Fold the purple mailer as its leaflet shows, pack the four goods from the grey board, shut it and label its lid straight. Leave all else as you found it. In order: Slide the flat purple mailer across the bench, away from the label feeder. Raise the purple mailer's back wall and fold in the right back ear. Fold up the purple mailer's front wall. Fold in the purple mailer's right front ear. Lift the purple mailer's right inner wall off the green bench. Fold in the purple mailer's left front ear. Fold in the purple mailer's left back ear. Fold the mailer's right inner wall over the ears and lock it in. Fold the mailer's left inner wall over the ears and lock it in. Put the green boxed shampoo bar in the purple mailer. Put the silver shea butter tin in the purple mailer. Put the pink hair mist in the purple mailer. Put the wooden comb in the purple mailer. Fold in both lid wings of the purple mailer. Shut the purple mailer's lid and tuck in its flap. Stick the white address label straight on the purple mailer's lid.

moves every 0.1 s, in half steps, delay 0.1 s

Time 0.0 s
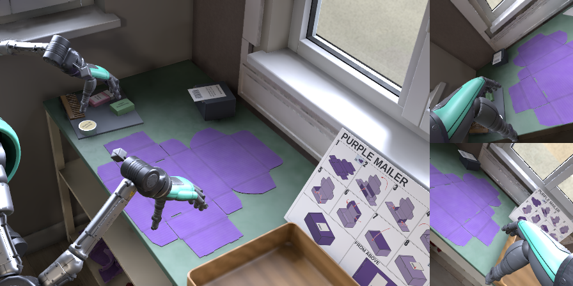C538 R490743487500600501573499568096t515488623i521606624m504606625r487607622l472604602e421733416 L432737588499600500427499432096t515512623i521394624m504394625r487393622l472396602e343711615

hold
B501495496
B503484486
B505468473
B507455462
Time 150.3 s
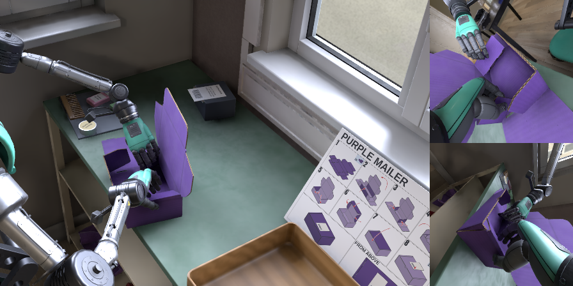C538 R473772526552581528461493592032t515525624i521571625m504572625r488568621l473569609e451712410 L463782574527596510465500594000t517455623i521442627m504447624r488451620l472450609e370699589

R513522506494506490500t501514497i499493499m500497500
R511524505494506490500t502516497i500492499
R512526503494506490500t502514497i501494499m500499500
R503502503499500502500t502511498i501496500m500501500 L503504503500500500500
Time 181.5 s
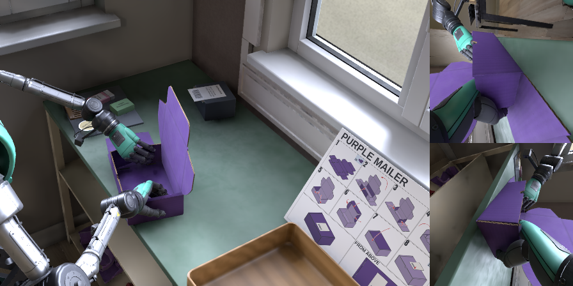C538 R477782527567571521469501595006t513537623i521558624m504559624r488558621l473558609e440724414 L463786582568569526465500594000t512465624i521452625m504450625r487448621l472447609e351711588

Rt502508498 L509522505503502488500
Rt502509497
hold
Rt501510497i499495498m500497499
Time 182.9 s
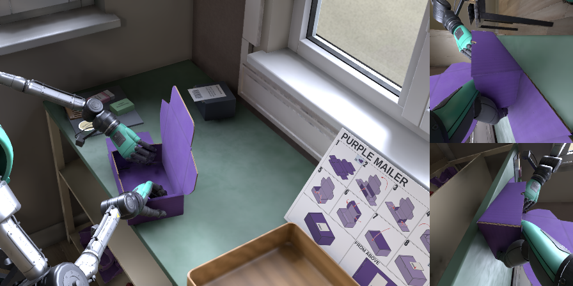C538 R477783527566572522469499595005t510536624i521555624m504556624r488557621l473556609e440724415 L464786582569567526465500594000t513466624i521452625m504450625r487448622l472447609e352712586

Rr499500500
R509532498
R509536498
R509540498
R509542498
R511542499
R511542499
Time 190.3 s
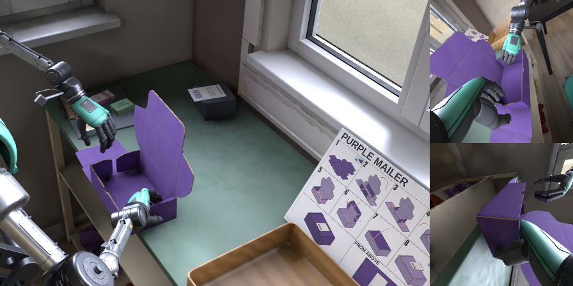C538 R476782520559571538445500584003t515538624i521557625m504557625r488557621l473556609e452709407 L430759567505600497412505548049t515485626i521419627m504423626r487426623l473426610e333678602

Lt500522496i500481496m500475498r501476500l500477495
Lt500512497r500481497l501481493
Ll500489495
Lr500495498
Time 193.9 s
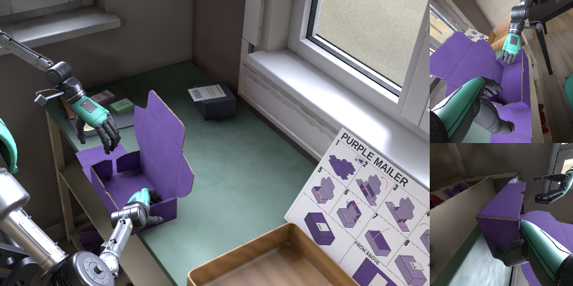C538 R476782520559571538445500584008t514536624i521558626m504558625r488558621l472557609e452709407 L430759567505600497412505548074t515497625i521408625m504407625r488406621l472405607e333678602

Rt501493500i500508500m500507500r500507500l500508500 Lt500489500i500505500m500501500l500502501
Rt501487500i500512500m500511500r500511500l498513500 Lt500499500i500503500
Rt500484500i500515500m500515500r500515500l500514501 Lt500492500i500504500m500503500
Rt500483500i500516500m500517500r500517501l499517500 Lt500504500i500499500m500501500
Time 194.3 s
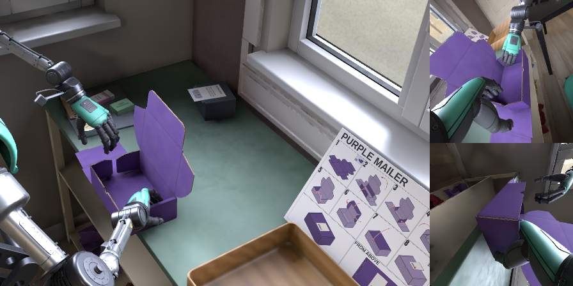C538 R476782520559571538446500584022t515529625i521566626m504566625r488566621l472566609e452709407 L430759567505600497412505548066t515491625i521411625m504410625r488410621l473408608e333678602

Rt500483500i500517500m500517500r500519500l499519500 Li500499500
Rt500482500i500517500m500517500r500518500l500518498 Li500499500
Rt500482500i500517500m500517500r500517499l501516495
Rt500482499i500516499m500518500r500515500l501513494
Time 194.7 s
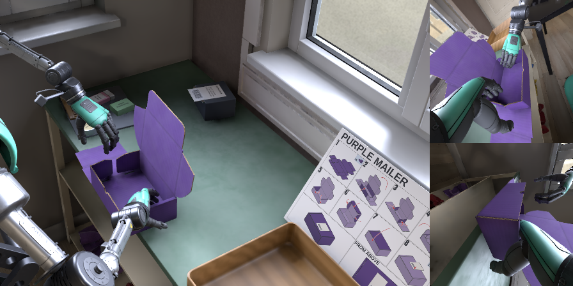C538 R476782520559571538445500584065t515507625i521588626m504587626r488589622l471590609e452709407 L430759567505600497412505548069t515495625i521411625m504411625r488410621l473408608e333678602

Rt500486498i500512498m500514499l501511495
Rr500507500
Rr500504500
Rm500501500r500503500
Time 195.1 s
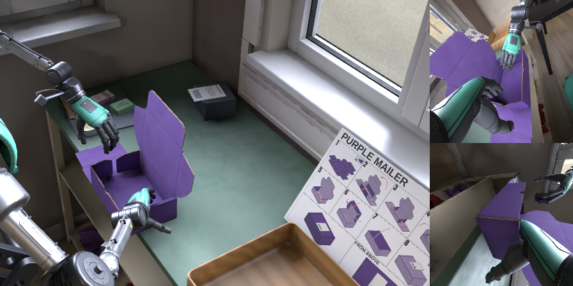C538 R476782520559571538446500584096t515489623i521605624m504606625r488604622l472603603e452709407 L430759567505600497412505548069t515495625i521411625m504411625r488410621l473408608e333678602

hold
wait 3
R493488496
R475460485
R464440480499502504500
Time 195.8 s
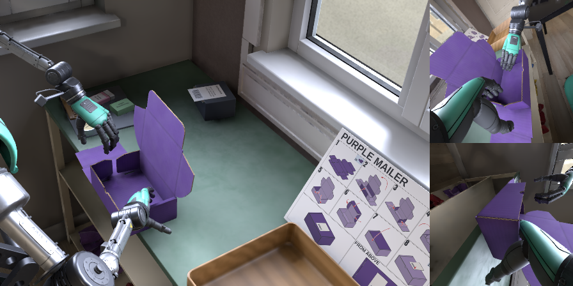C538 R475781520559571538446500584096t515487623i521606624m504607625r487607622l472604602e452709407 L430759567505600497412505548069t515495625i521411625m504411625r488410621l473408608e333678602

R473444486498512514500
R485456500496520522500
R493464504495524528500
R492464506495524528500
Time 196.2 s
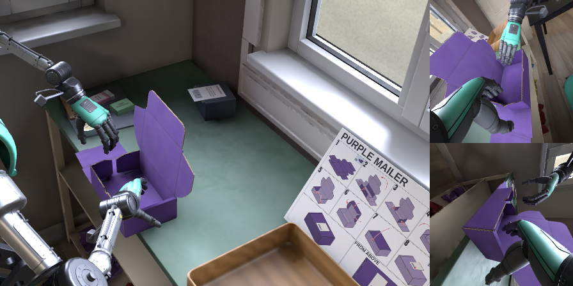C538 R470771517555576533452497588096t515487623i521606624m504607625r487607622l472604602e451706401 L430759567505600497412505548069t515495625i521411625m504411625r488410621l473408608e333678602

R492466506495524528500
R492470508495524528500
R492476514493524527500
R492482521493524527500 L500500500499494496500
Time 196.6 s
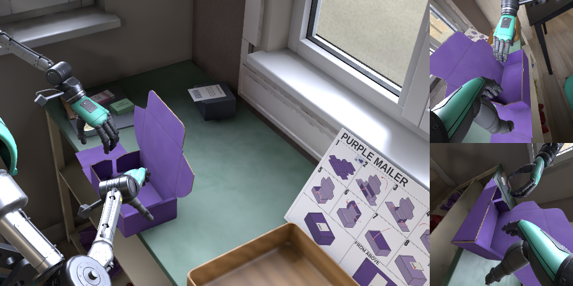C538 R467764518542589519471493596096t515487623i521606624m504607625r487607622l472604602e452707404 L430759567505600497412505548069t515495625i521411625m504411625r488410621l473408608e333678602

R491490527495524528500 L503502503497482489500
R490498530495526528500 L505504505494474482500
R489502532495526528500 L505504503494470478500
R491502533495524528500 L506506502494468478500
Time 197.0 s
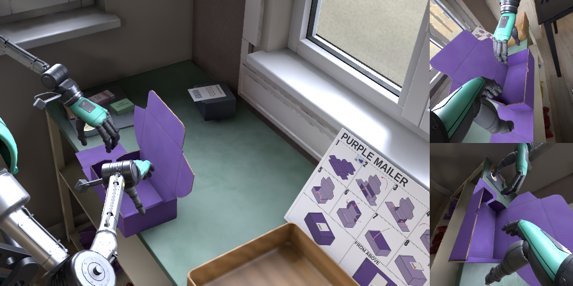C538 R465762523528595510488493599096t515487623i521606624m504607625r487607622l472604602e452711410 L431760567512599496408512538069t515495625i521411625m504411625r488410621l473408608e330679602

R491502533495524528500 L506506502494468478500
R491510533495524526500 L509508505494468478500
R491528533495522526500 L513516506496470476500
R495550528496518522500 L521528508497470474500
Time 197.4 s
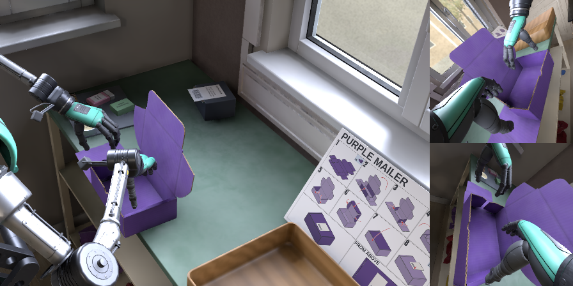C538 R463764529510599503507496600096t515487623i521606624m504607625r487607622l472604602e452716419 L433761568528596496406529516069t515495625i521411625m504411625r488410621l473408608e323686599

R500576516497512512500 L528542510499472473500
R500590506499506504500 L526544511500476475500
R501582502 L512530507500484485500
R501562502 L513512497501490496500
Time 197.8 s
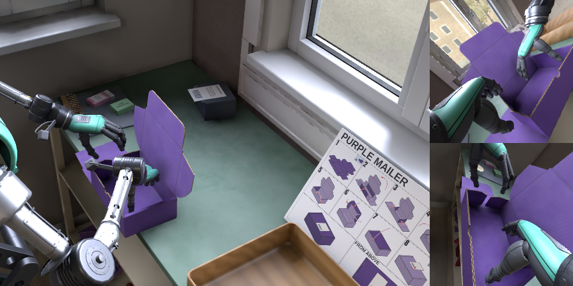C538 R462778533500600500516500599096t515487623i521606624m504607625r487607622l472604602e449721426 L438768569545589501411545498069t515495625i521411625m504411625r488410621l473408608e319704590

R500548500 L535502478501488504500
R500534500 L552502462500482508500
R501528496 L545504456498474514500
L530506458497470518500
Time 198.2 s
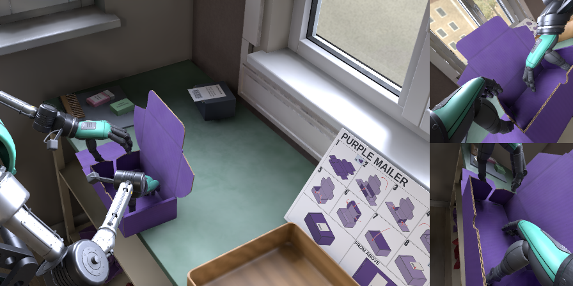C538 R462786534501600503516497599096t515486623i521606624m504604624r487607622l472604602e446723427 L445770565543590506411543487070t515496625i521411625m504411625r488410621l473408608e327713585

Rt500502501m500503502 L516508463495470519500
R500524494m500504502 L505508466492470521500
Rm500505502 L494508469492470523500
Rt500503501 L492508475493474519500t502501500
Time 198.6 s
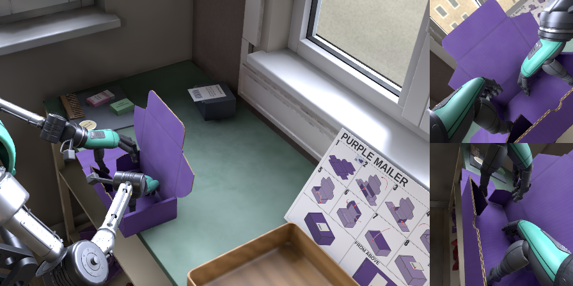C538 R462786535501600504516496599096t515486622i521606624m504603624r487607622l473604602e446723427 L447771558530595510410532469069t514495625i521411625m504411625r488410621l473408608e334719581

Rt500504501m500506501 L495506488
Rm500506501 L499490502
Rm500507501 L498460514501500498500
Rm499507501 L489440526504500493500
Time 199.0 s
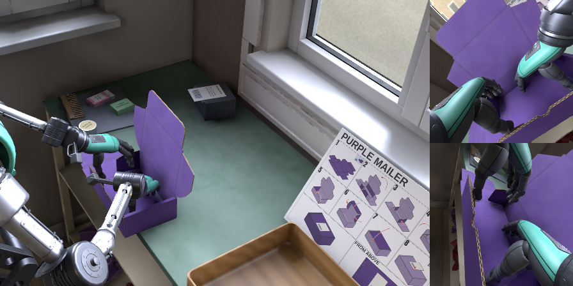C538 R462786534501600504516496599096t515486622i521606624m505604625r487607622l472604602e446723427 L445771554521597510412523458069t515495625i521411625m504411625r488410621l473408608e337722578

Rt500504501 L463448538508500486500e448462532
Rt500504502m499508501 L441464542510500478500e419450532
L430472543511500474500t499500500e408442527
L440478538510500478500
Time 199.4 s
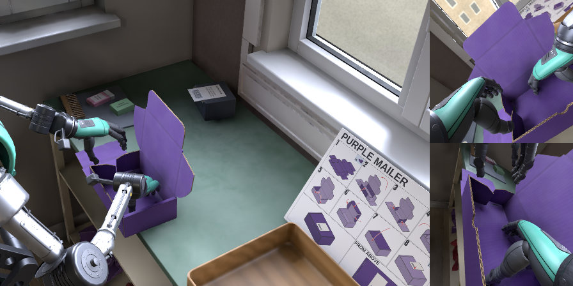C538 R462786534501600504516496599096t515487622i521606624m505604626r488607622l472604602e446723427 L439761561530594515415534459070t516496625i521411625m504411625r488410621l473408608e327715583

Rt500505501m499509499 L467490522
Rm499509499
Rm499509499 L505502503500500500500
hold
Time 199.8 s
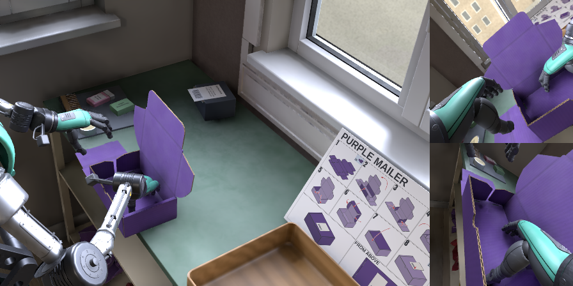C538 R462786534501600504516496599096t515487622i521606624m504608625r487607622l472604602e446723427 L430757566540590519419544460070t515496625i521411625m504411625r488410621l473408608e316708586

hold
Rt500506501m499505500
Rm499504500
Rt500505501 L505504503
Rm499502500 L505504505
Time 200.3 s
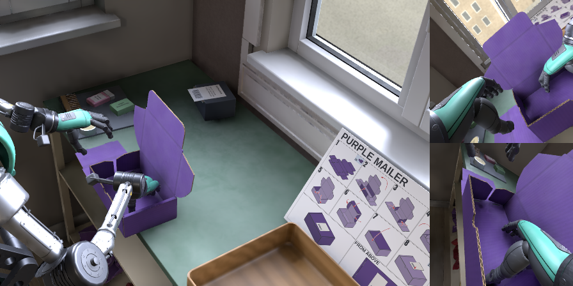C538 R462786534501600503516497599096t515488623i521606624m504609625r487607622l472604602e446723427 L431757566540590519419544461070t515496625i521411625m504411625r488410621l473408608e317708586

Rm499502501 L505504505
Rm499501501
hold
Rm499500501
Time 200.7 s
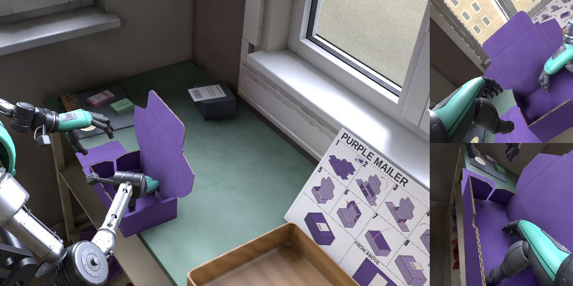C538 R462786534501600503516497599096t515488623i521606624m504609625r487607622l472604602e446723427 L431758566540590519419544461070t515496625i521411625m504411625r488410621l473408608e317708586

hold
Rm499499501
Rm499499502
Rm499498502
hold
Rm499498502
Rm499497502
hold
Rm499496502
hold
hold
Rm499495502
hold
Rm500495502
Rm500494502
hold
Rt499505501
Rm500493502
hold
hold
hold
Rm500493502
hold
Rm499492502
hold
hold
Rm500491503
hold
hold
hold
hold
Rm500491502
Rm500490502
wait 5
Rm500490503
Rm500489503
hold
hold
hold
